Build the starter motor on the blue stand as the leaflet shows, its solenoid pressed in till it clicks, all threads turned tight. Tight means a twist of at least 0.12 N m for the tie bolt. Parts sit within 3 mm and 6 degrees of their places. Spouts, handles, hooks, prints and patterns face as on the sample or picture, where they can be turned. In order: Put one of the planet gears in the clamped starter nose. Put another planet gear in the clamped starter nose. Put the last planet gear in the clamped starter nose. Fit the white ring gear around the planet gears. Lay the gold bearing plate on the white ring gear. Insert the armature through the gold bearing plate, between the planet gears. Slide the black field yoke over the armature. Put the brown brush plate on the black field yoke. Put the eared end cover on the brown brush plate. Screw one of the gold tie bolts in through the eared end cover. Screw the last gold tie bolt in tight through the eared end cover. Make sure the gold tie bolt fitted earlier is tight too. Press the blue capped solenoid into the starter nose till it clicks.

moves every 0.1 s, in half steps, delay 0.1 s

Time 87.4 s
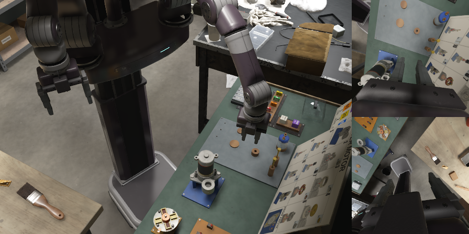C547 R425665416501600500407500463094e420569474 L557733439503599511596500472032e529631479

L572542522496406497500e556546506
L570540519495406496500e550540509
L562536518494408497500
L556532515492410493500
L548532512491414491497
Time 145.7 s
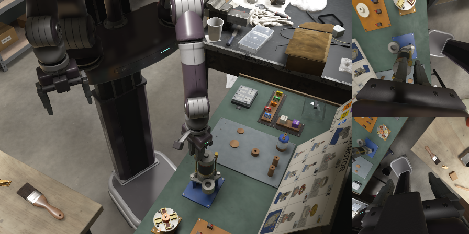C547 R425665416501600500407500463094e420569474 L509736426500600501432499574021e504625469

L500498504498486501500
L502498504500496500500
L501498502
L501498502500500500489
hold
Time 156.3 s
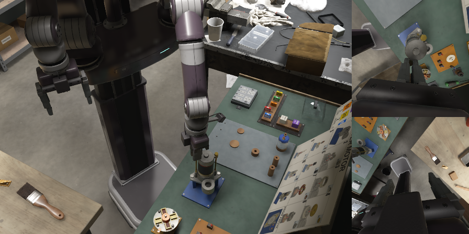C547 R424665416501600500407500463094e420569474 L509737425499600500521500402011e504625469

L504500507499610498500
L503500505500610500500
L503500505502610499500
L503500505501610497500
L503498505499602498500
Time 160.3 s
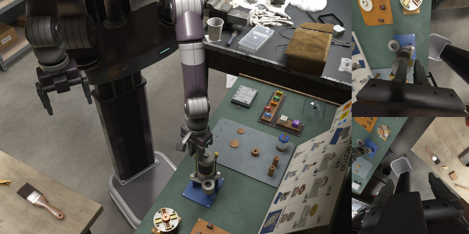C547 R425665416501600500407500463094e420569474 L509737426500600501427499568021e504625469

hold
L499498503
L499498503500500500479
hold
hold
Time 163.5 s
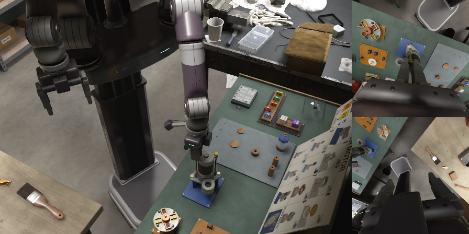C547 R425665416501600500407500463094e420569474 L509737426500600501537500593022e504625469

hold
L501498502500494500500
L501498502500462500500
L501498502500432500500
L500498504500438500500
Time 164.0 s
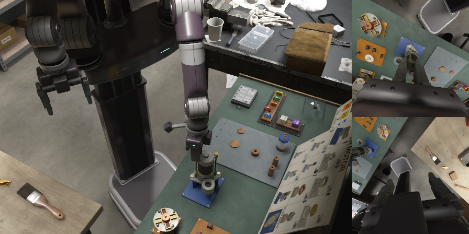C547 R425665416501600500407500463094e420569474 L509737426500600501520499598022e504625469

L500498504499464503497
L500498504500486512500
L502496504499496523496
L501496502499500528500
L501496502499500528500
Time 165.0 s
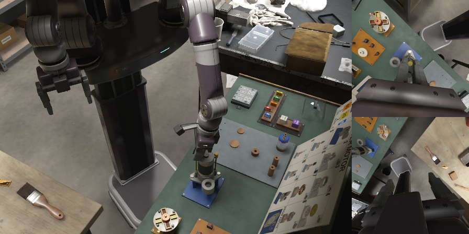C547 R424665416501600500407500463094e420569474 L509737426480598500497500600016e511627469

L499522503501500502484
L499524503
hold
hold
hold
hold
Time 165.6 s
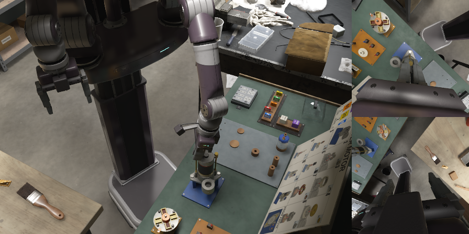C547 R424665417501600500407500463094e420569474 L509737425479598499497500600010e512628469

L498530505
L498536505
L498536505502510499500
L498536505502520499500
L498536505502526499500
L498536505503530501500
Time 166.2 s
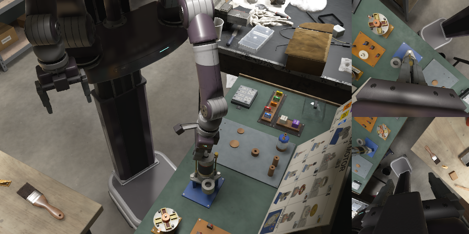C547 R424665417501600499407501463094e420569474 L509737425480598501504500600011e512628468

L498536505501530502500
L498536505501530502500
L498536505501530502500
L498536505501530502500
L498536505501528502500
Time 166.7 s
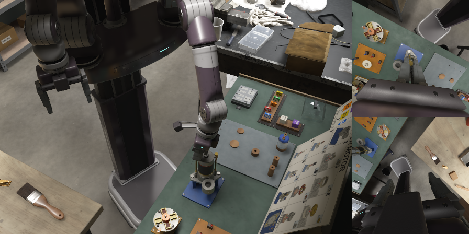C547 R424665417501600499407500463094e420569474 L509737425481598505527500596011e511630468

L499534507501524502500
L499520507501516502500
L499508507503508501510
L499500507498504492500
L499498507492502482500
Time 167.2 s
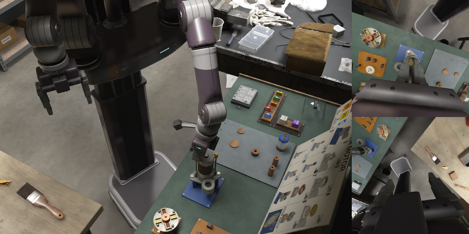C547 R424665416501600500407501464094e420569474 L509737425482598508539499592021e510630467

L499496507488502475500
L498496505488500475500
L499496503491500484500
hold
hold
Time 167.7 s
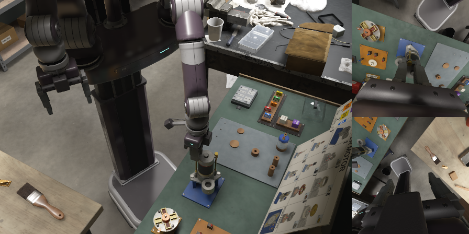C547 R424665416501600500407500463094e420569474 L509736426500600500540500592022e504625469

hold
hold
hold
L498498505
hold
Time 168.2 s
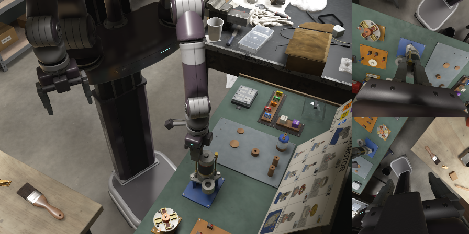C547 R425665416501600500407500463094e420569474 L509737426500600500540500592022e504625469

L499500503
hold
hold
hold
hold
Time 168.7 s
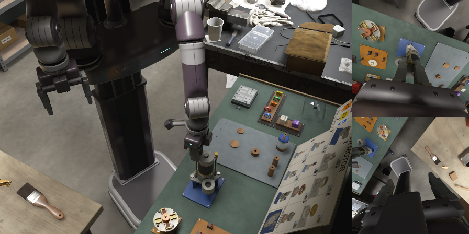C547 R425665416501600500407500463094e420569474 L509737426500600500540500592022e504625469

L500496504500494500500
L499488503500464500500
L502480504500430500500
L514476504500412500500
L532478505500408500500
L561486507500408500500
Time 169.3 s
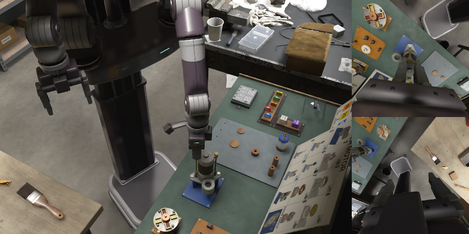C547 R424665416501600500407500463094e420569474 L510733426500600501499499600022e504622470

L578496509500410500500
L569508510500408500500
L545518507499414498500
L521524505499436498500
L505522504499466498478
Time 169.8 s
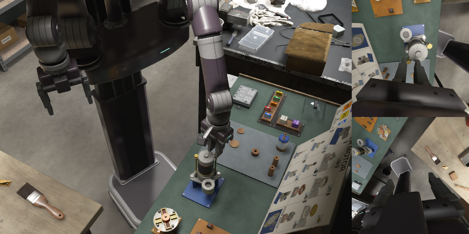C547 R425665416501600500407500463094e420569474 L525734427500600501426499567022e514624471

L499512503500486500500
L499504503
hold
hold
hold
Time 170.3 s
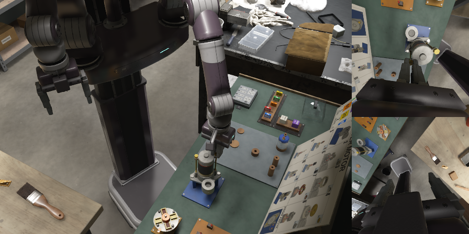C547 R424665416501600500407500463094e420569474 L526737427500600501416499554010e514626470

hold
L501502502499546498500
L501502502500590500500
L501502502500610500500
L501498502500492500500
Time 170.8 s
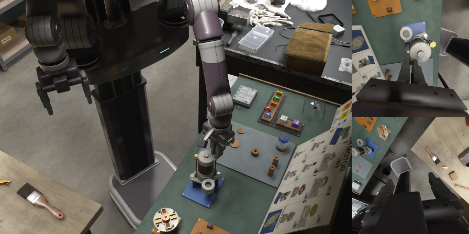C547 R425665416501600500407500463094e420569474 L526737427500600501443499582010e514626470

hold
hold
hold
hold
L501498502499500498511
hold
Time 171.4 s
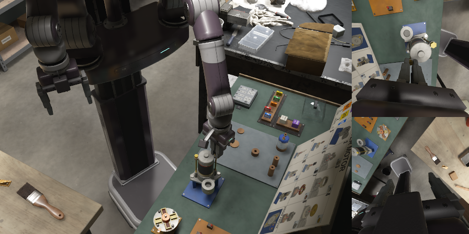C547 R425665416501600500407500463094e420569474 L526737427500600501433499574010e514626470

hold
L497498504506496494500
L498496505513492486495
L500496504519494480500
L501498502518498479500
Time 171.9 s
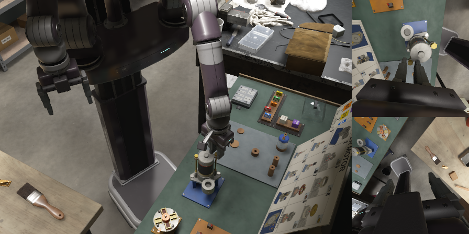C547 R425665416501600500407500463094e420569474 L526737428505600505431499572017e512627469

L501502502515500485500
L501506502
L502510504
L502512504
L502518504
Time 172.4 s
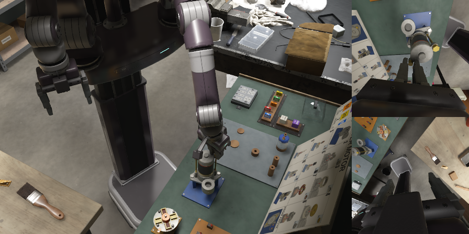C547 R424665416501600500407500463094e420569474 L526737427515598516430499571017e509631466

L502522504500500500484
L502524504
hold
hold
hold
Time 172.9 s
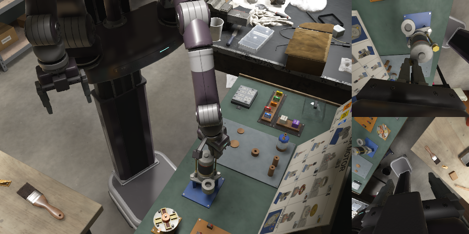C547 R424665417501600499407501463094e420569474 L526737427515598515430500572010e509632466

hold
L502532504
L502538504500500500500
L502538504498512501500
L502538504500524500500
L502538504501530502500
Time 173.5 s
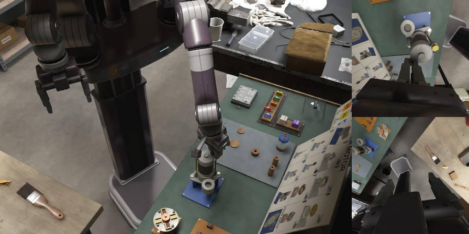C547 R424665417501600499407500463094e420569474 L526737427516598513434501575010e509632466

L502538504503532501500
L502538504502534499500
L502538504502536499500
L503538505500536500500
L503538505500534500500
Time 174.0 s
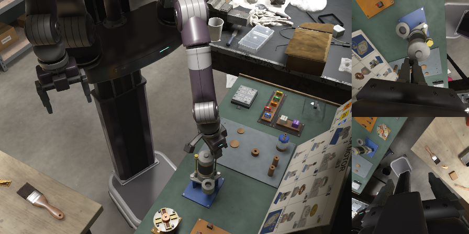C547 R424665417501600499407500463094e420569474 L526737427519598509456500590010e508630467

L503538505502534499500
L503538505503536501500
L505538504503536501500
L505538504502534499500
L506538506502534499500
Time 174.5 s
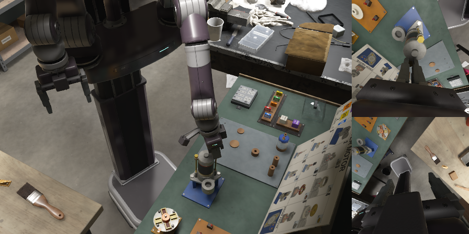C547 R424665417501600499407501463094e420569474 L526737427520598503483500598012e507628468

L506538506502534499500
L507538505504534498500
L507538505504532498500
L507538505502528499500
L507536505502524499500
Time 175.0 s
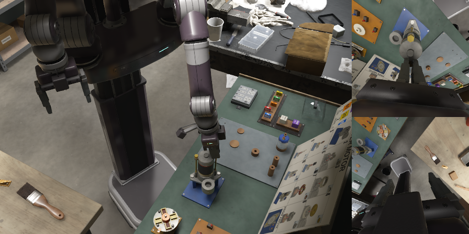C547 R424665417501600499407501463094e420569474 L525737427520598498510500600011e507626469

L509522504
L507508505503506501510
L507502505504502511500
L507498505504502520500
L505498504505500525500
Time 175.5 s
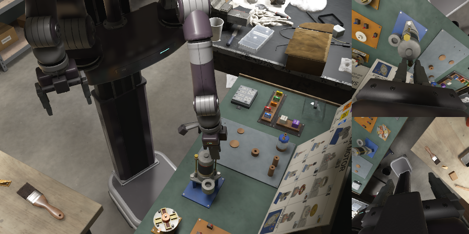C547 R424665416501600500407501464094e420569474 L526737427514599498518499598021e509624469

L500496504505500525500
L497498504502500517500
L498498501
hold
hold
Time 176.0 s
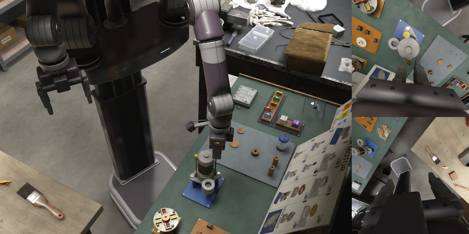C547 R425665416501600500407500464094e420569474 L526737427500600501518499598021e514625469

hold
hold
L500498504500458500500
L500498504498414501500
L499500503498394501500
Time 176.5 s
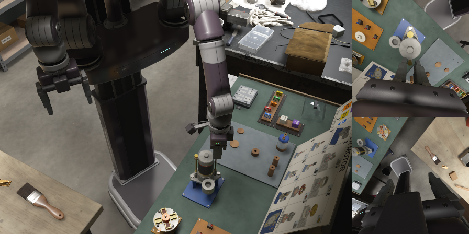C547 R425665416501600500407500463094e420569474 L526737427500600501498499600021e514625469

L501500502500402500500
L501500502500428500500
L499498503501462497497
L500498504506486490500
L499496503514496483497
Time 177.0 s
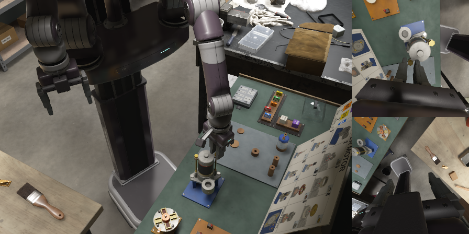C547 R425665416501600500407500463094e420569474 L526737427501600502440500580018e514625469

L499498503518500479500
L501498502515502478500
L501502502508500486500
L502506504503500494500
L502510504
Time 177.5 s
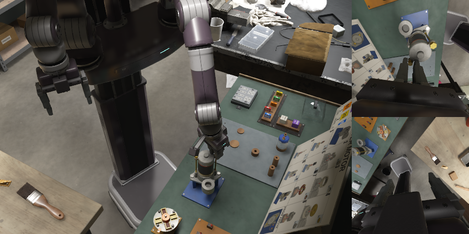C547 R424665416501600500407500463094e420569474 L526737427516598513439499579017e509629466

L502514504
L500518504
L500524504500500500483
hold
hold
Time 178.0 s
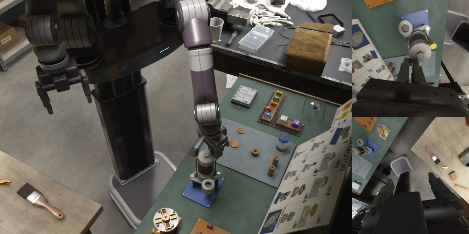C547 R424665417501600499407500463094e420569474 L526737427517598512439500579010e508630466

hold
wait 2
L502532504
L502538504501502502500
L502540504501512502500
L502540504500524500500
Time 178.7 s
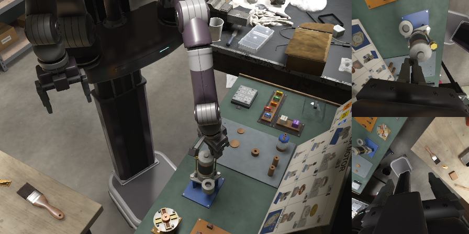C547 R424665417501600499407500463094e420569474 L526737427517598512440500580010e508630466

L502540504502532499500
L502540504503536501500
L503540505503536501500
L503540505500534500500
L503540505500534500500
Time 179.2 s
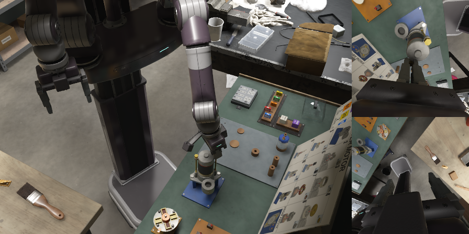C547 R424665417501600499407501463094e420569474 L526737427519598508462500592011e508629466

L503540505502536499500
L505540504504536498500
L505540504504536498500
L506540506502534499500
L506540506502534499500
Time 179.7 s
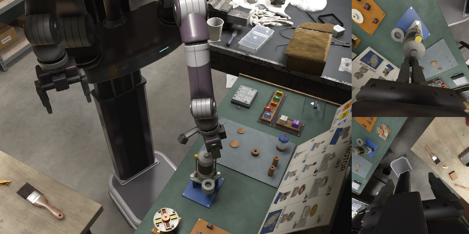C547 R424665417501600499407501463094e420569474 L526737427520598502489501599012e507627467

L507540505504534498500
L507540505504534498500
L507540505502530499500
L509536504502524499500
L509522504
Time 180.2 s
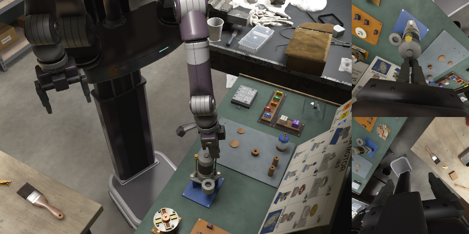C547 R424665417501600499407501463094e420569474 L525737427520598496515501599011e508625468

L509508504503508501510
L507502505506504511500
L507498505507500521500
L505498504506500527500
L500496504503500526500
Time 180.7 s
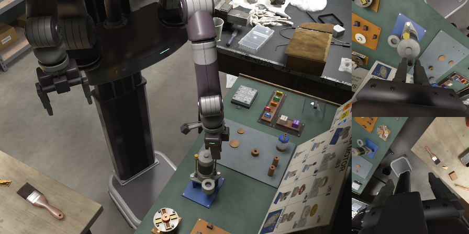C547 R425665416501600500407500463094e420569474 L526737427510600500519499598021e510624469

L497496504502500517500
hold
hold
hold
hold
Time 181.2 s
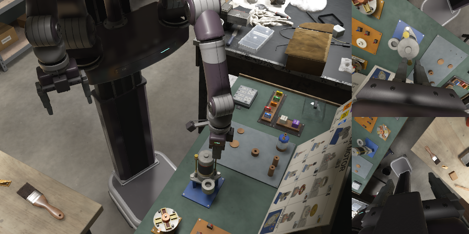C547 R425665416501600500407500463094e420569474 L526737427500600501520499598021e515624469

hold
L500486504
L503472505
L517470514498506501500
L535478522498512501504
L558498534500522500500
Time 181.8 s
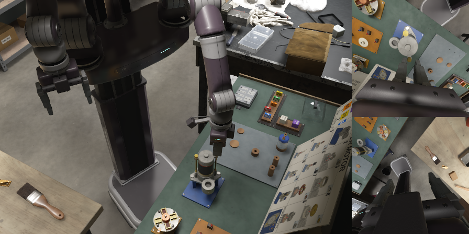C547 R425665416501600500407500463094e420569474 L527732428499600501521500598021e515621470

L573516542500530500506
L582528549500532500500
L587532550500530500506
L588534552500530500500
L588534552499528498506
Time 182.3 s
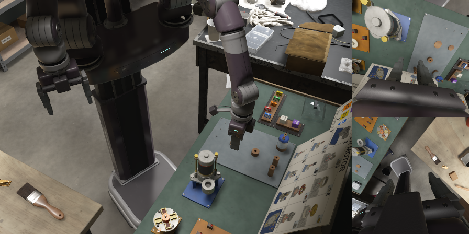C547 R425665416501600500407500463094e420569474 L546736438498600500544500590037e528623475

L589536554501528497500
L589534554501528497506
L588534552499528498500
L588534552499528498505
L587534550501528497500
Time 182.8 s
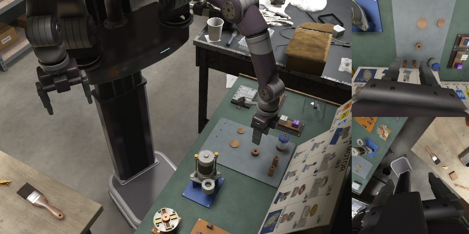C547 R425665416501600500407501463094e420569474 L569746451498600500566501575049e544631482

L584534549501530497500
L582536549499532498500
L574534544499530498500
L558532534501520497500
L538528523501512497500
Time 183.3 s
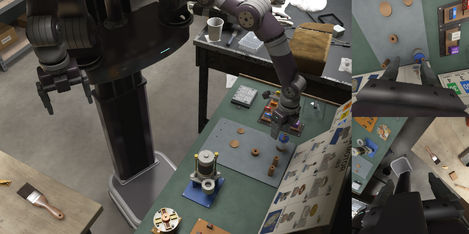C547 R425665416501600500407500463094e420569474 L590755463498600500583502555054e556644491

L520516512
hold
hold
hold
hold
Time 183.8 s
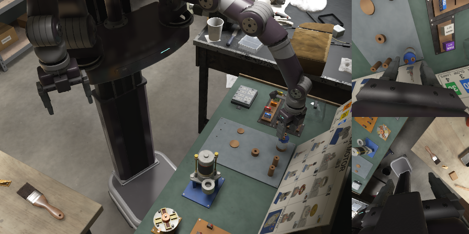C547 R425665416501600500407500463094e420569474 L596759466499600500586501550054e558650494

hold
L499498498
hold
L497498499
hold
hold
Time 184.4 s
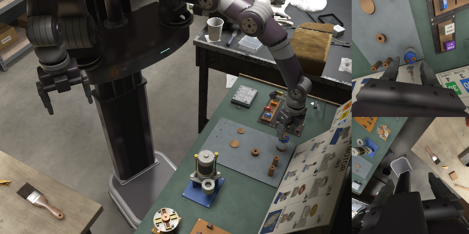C547 R425665416500600500407500463094e420569474 L595759466499600500586501551054e558650493

hold
L498518501
L496536502
L496550502
L498552501
L497544504
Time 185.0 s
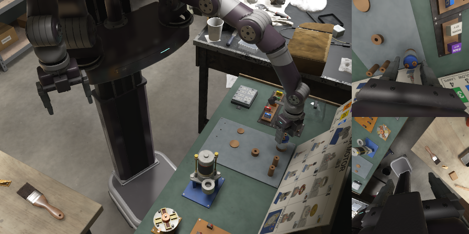C547 R425665416501600500407500463094e420569474 L595767466499600501586501551054e558657493

L499528503
L498512501
L498504501
hold
L498498501500500500473
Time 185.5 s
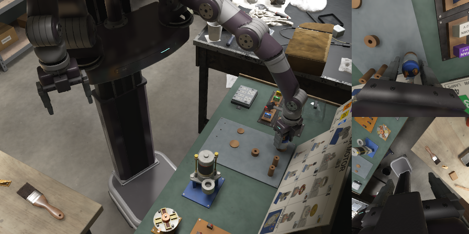C547 R425665416501600500407500463094e420569474 L595773466499600501586501551054e557665494

hold
hold
hold
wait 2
L498478501
L498458501
